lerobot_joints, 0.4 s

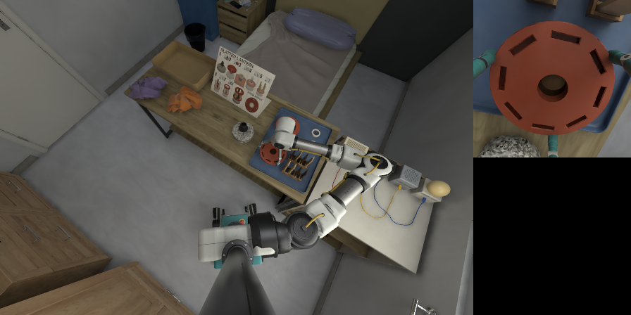R joints 85 66 -95 129 79 -82 -63, 470 -272 847, 1 0 -100, -60 80 -1, 157, tips 0 -85 201, 74 44 201, -73 43 201. Torso joints 333. Base. Camera 75 -15 1833, 36 -3 -93, -10 -100 -1
{"j1.pos": 84.6, "j2.pos": 65.5, "j3.pos": -94.9, "j4.pos": 128.6, "j5.pos": 78.5, "j6.pos": -82.5, "j7.pos": -63.1, "grip.pos": 90, "thumb_x.pos": 0.0, "thumb_y.pos": -85.1, "thumb_z.pos": 200.8, "index_x.pos": 73.6, "index_y.pos": 43.8, "index_z.pos": 201.3, "middle_x.pos": -72.7, "middle_y.pos": 43.3, "middle_z.pos": 201.4, "t1.pos": 333.5, "forward.pos": 0.0, "left.pos": 0.0, "turn_left.pos": 0.0}

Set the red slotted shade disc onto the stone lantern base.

{"j1.pos": 85.3, "j2.pos": 63.6, "j3.pos": -93.9, "j4.pos": 135.4, "j5.pos": 63.7, "j6.pos": -81.5, "j7.pos": -58.2, "grip.pos": 81, "thumb_x.pos": 0.0, "thumb_y.pos": -53.1, "thumb_z.pos": 204.8, "index_x.pos": 29.7, "index_y.pos": 16.4, "index_z.pos": 204.2, "middle_x.pos": -29.9, "middle_y.pos": 17.1, "middle_z.pos": 204.8, "t1.pos": 333.6, "forward.pos": 0.1, "left.pos": -0.1, "turn_left.pos": 0.0}
